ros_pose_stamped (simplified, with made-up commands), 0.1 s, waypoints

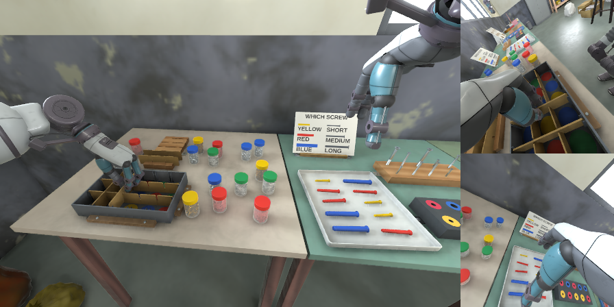R 669 -116 306, 0 0 -100, 100 0 0, 119, tips 21 -14 152, 30 130 154, 6 130 155. L 562 481 53, -2 0 -100, -27 96 0, 0, tips 21 -49 153, 33 -66 155, 9 -67 154. Camera 260 28 456, 79 27 -55, 32 -95 0
right_pose: {position: {x: 0.6693, y: -0.1162, z: 0.3057}, orientation: {x: -0.707, y: -0.707, z: 0.000, w: 0.000}}
right_gripper: {position: 0.1190}
right_thumb: {thumb_x: 0.0213, thumb_y: -0.0136, thumb_z: 0.1519}
right_index: {index_x: 0.0299, index_y: 0.1296, index_z: 0.1536}
right_middle: {middle_x: 0.0058, middle_y: 0.1302, middle_z: 0.1545}
left_pose: {position: {x: 0.5624, y: 0.4810, z: 0.0533}, orientation: {x: 0.135, y: -0.991, z: 0.000, w: 0.012}}
left_gripper: {position: 0.0000}
left_thumb: {thumb_x: 0.0205, thumb_y: -0.0485, thumb_z: 0.1530}
left_index: {index_x: 0.0331, index_y: -0.0661, index_z: 0.1545}
left_middle: {middle_x: 0.0087, middle_y: -0.0673, middle_z: 0.1536}

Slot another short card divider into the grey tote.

right_pose: {position: {x: 0.6701, y: -0.1151, z: 0.3059}, orientation: {x: -0.707, y: -0.707, z: 0.000, w: 0.000}}
right_thumb: {thumb_x: 0.0212, thumb_y: -0.0135, thumb_z: 0.1519}
left_pose: {position: {x: 0.5619, y: 0.4820, z: 0.0403}, orientation: {x: 0.135, y: -0.991, z: 0.000, w: 0.012}}
left_gripper: {position: 0.0002}
left_thumb: {thumb_x: 0.0231, thumb_y: -0.0630, thumb_z: 0.1485}
left_index: {index_x: 0.0312, index_y: -0.0571, index_z: 0.1510}
left_middle: {middle_x: 0.0082, middle_y: -0.0618, middle_z: 0.1513}
